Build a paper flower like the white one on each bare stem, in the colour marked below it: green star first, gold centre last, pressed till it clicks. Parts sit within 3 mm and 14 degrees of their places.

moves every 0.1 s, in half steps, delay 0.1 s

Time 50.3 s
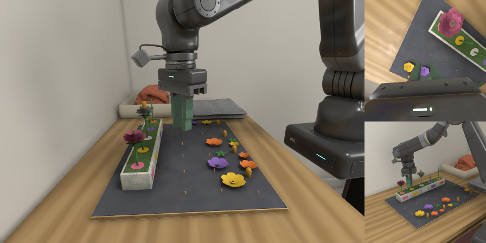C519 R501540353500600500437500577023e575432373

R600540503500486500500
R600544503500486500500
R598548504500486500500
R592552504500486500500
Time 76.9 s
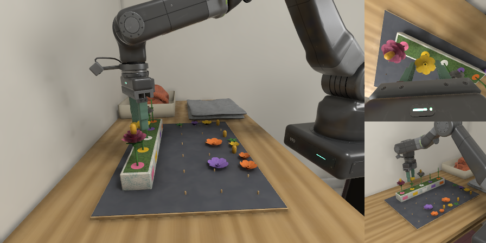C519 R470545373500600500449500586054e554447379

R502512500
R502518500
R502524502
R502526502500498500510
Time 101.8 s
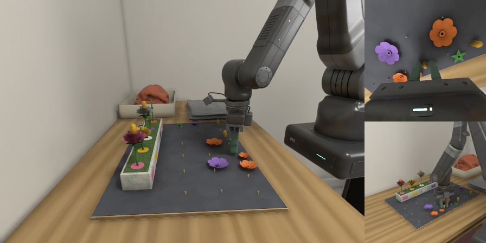C519 R538572386500600500532500595014e577429382

hold
R502498500
R502486500500500500496
R498472500
R480454496500496500500
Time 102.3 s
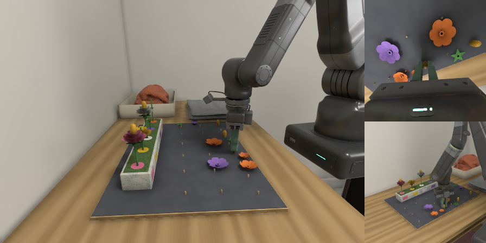C519 R538570386500600500532500595013e578428382

R460444493500492500500
R437442489500490500500
R419448485500488500500
R411454484500486500500
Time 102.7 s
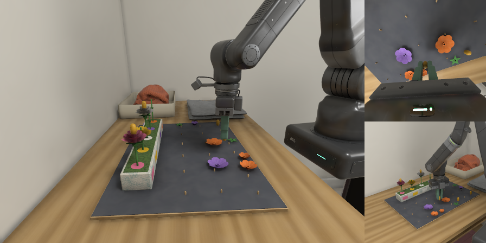C519 R527558384500600500526500597013e583425385

R407458482500486500500
R405462482500488500500
R405464482500488502500
R405466482500486502500
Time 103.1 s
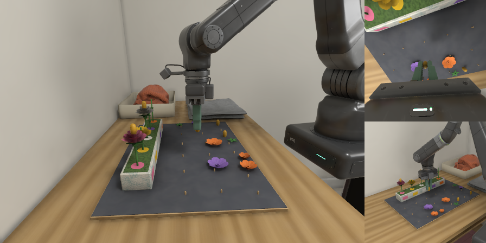C519 R506549380501600500516500599013e577429384

R405468482500486500500
R403472482500486500500
R405474482500488502500
R413480484500488502500
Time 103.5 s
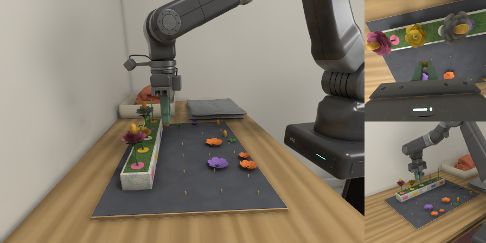C519 R485543376501600500506500600013e566436382

R427486488500488502500
R451494492500492502500
R474500494500496500500
R490504497500498500500
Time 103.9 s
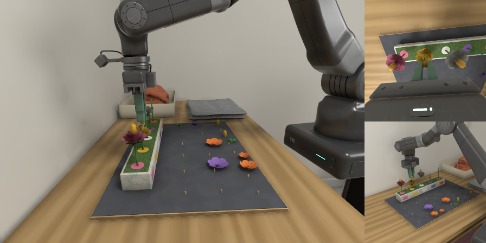C519 R471541373500600500499500600013e556445380

R498506500
R502504500
hold
hold
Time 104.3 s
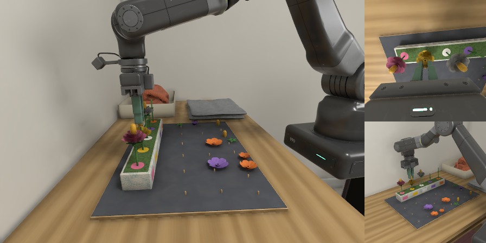C519 R470542373500600500498500600013e555447379

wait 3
R504498502
hold
hold
R502500500
hold
R502502500
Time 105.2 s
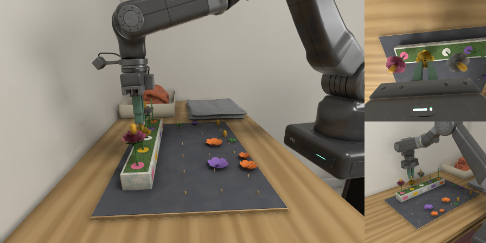C519 R470542373500600500498500600013e555447379

R500504500
R500506500
R502508500
R502508500
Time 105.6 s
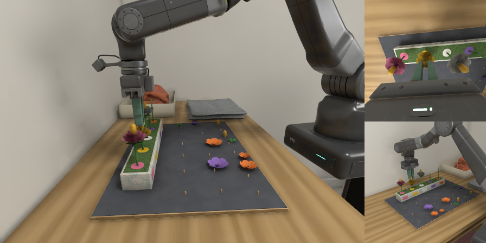C519 R470543373500600500498500600013e554447379

R502508500
R502506502500500500510
hold
hold
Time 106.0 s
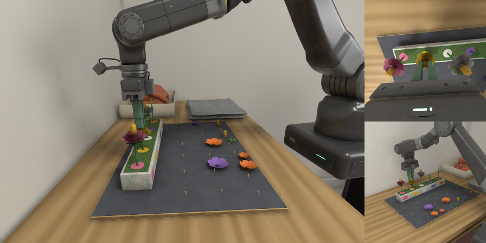C519 R470545373500600500498500600013e554448379

R502500500
hold
hold
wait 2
R502490500
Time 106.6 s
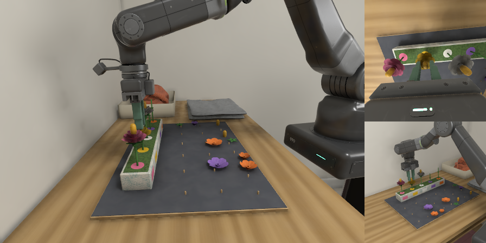C519 R470545373500600500498500600023e554448379

R502482500
R502476500
R502476500
R502484500
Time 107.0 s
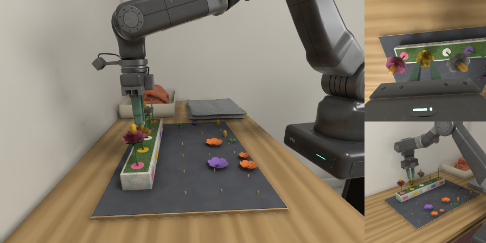C519 R470541373500600500498500600023e555447379

hold
R502498502
R502498502500500500477
hold
hold
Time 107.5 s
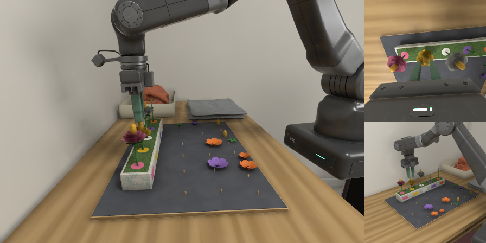C519 R470540373500600500498500600019e555446380

hold
R502500500
R502504500
R502508500
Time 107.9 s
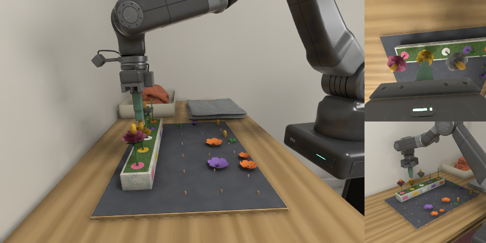C519 R470540373500600500498500600000e555446380

hold
hold
R502510500
R502518500
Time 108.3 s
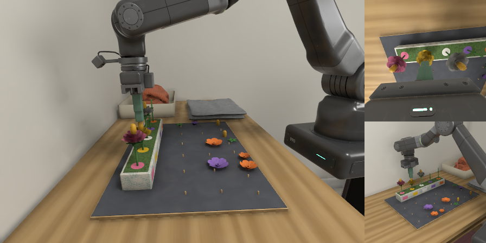C519 R470541373500600500498500600000e555447379

R504524500500500500500
R504528500
R504532500
R504534500
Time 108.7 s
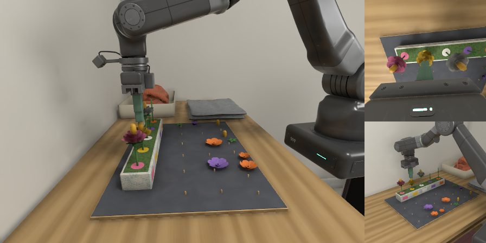C519 R470541373499600500498500600000e555446379

hold
hold
R502514502
R502496502
R502486500
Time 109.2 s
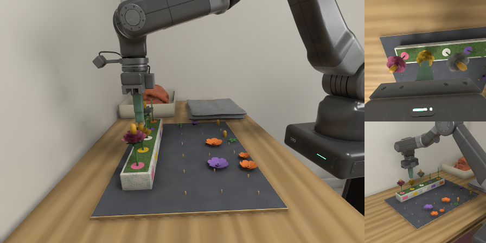C519 R470541373499600500498500600000e555447379

R504478502500500500540
R512480505500498500540
R521486510500496502540
R535496515500486502540
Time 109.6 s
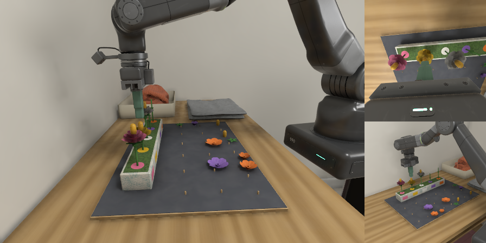C519 R470538373500600500497500600000e556445380

R548504522500474500533
R560510529500466500500
R569514534500464500500
R573516536500462500500
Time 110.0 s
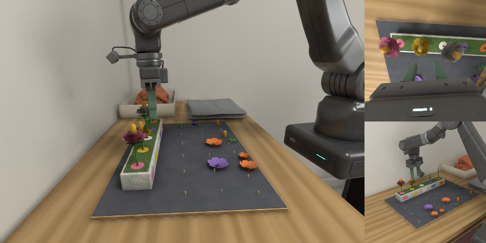C519 R480539378500600500480500598043e563438383

R573518536500462500500
R573518536500462498500
R573518536500462498500
R573520536500462500500
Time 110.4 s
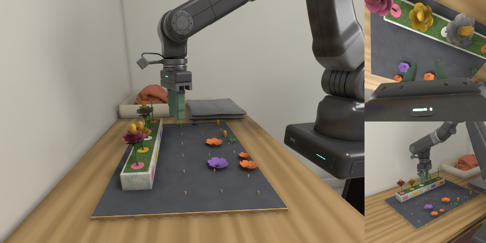C519 R496543386500600500453500588043e572431387

R573522534500462500500
R573524534500462500500
R571524534500462500500
R571524534502462500500
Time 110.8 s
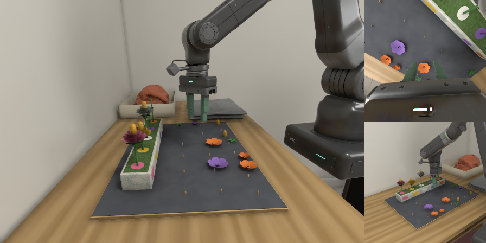C519 R512548393500600500429500571043e580426390

R571526534502462500500
R571530534500462500500
R569532534500464500500
R565536532500464500500
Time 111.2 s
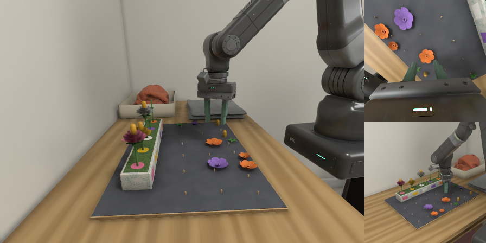C519 R527554401499600500412500547043e585423393

R562538529500464498500
R548538524500466498500
R533534515502472500500
R517524508502484500500
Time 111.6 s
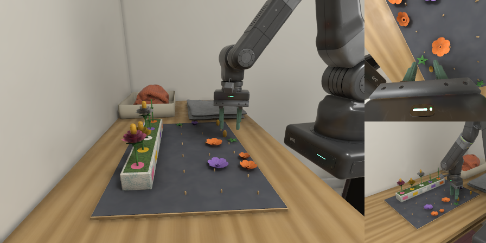C519 R540563407500600499402500522043e584424396

R506514503
R500508500
hold
hold
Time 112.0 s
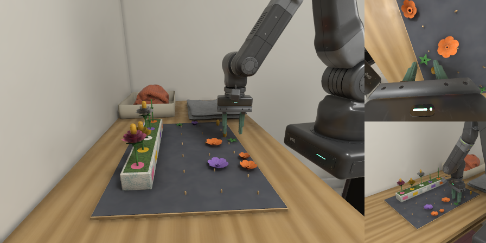C519 R542567408500600500401500514043e581425395

R502498500
hold
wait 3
R502516500
R502530500
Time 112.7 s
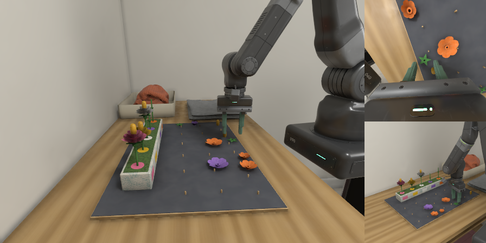C519 R542567408500600500401500515043e581425395

R500532500
R500526500
R502516500
hold
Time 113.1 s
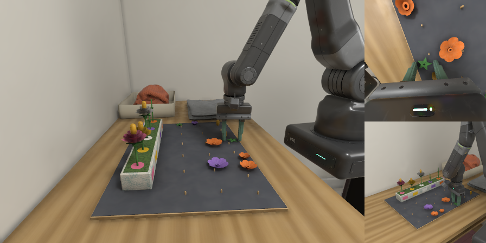C519 R542574408500600500401500515043e574429395

hold
R500498500500500502497
R500498500500500500496
hold
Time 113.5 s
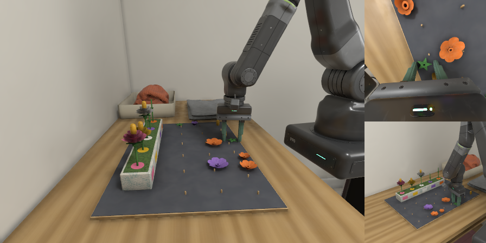C519 R542574408500600500401500515043e574429395

R502500500
hold
R502500500500500502497
hold
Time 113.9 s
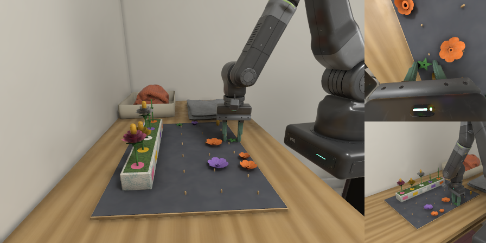C519 R542574408500600500401500515036e574429395

R502498500500500500497
hold
hold
R502496500
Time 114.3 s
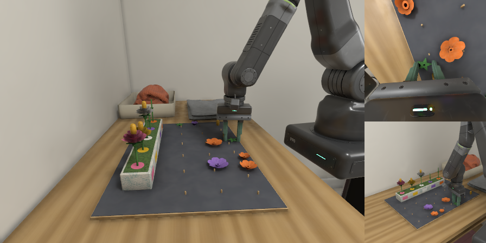C519 R542574408500600500401500515035e574429395

R500484500
R496470500
R478452502500508500500
R455438504500520500500
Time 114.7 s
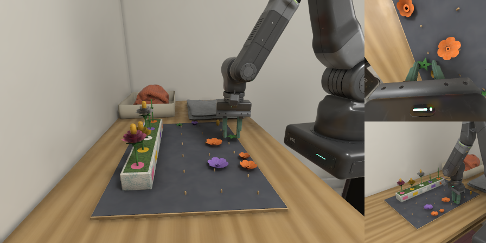C519 R541569408500600500401500515035e577427395

R429436506500526500500
R413440509500528500500
R405446510500530500500
R403450510500532500500
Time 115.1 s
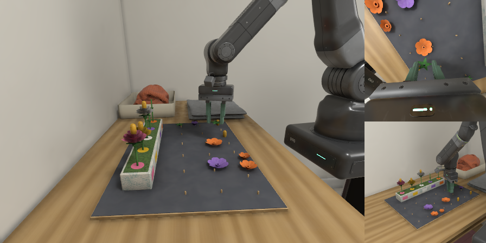C519 R524556410500600500406500535035e582425397

R401454509500530500500
R399456509500530500500
R399458509500530502500
R399458509500530502500
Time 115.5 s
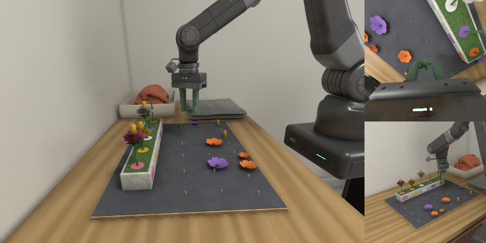C519 R502546412501600500417500556035e574429398

R399460509500530502500
R399464511500530500500
R397470511500530500500
R401476509500526502500
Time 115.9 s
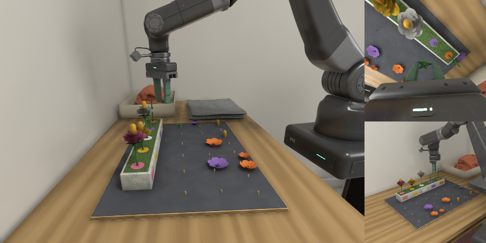C519 R479537415501600500432500574035e563437399

R439488505500514502500
R482496500
hold
hold
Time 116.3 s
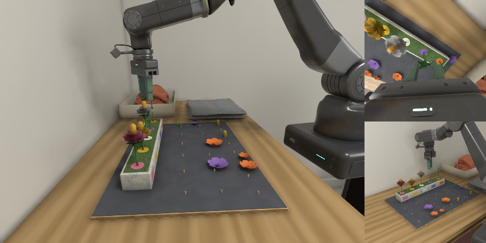C519 R468535416500600500439500579035e554445400

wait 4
R502498500
hold
hold
hold
R504518498
